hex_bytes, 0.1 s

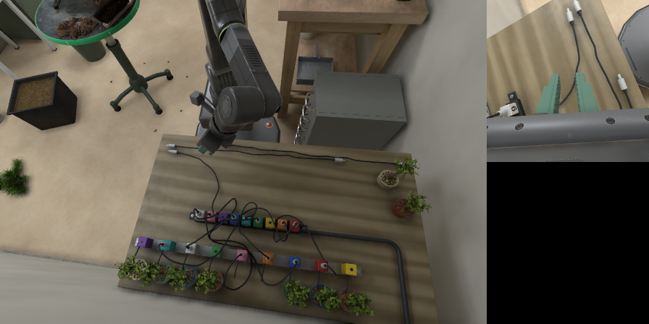R -149 610 328, -51 86 4, 41 20 89, 19. Base. Camera 740, -6 91 41, 100 7 0

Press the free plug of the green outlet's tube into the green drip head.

87283687F8098C96ECD2B800800800
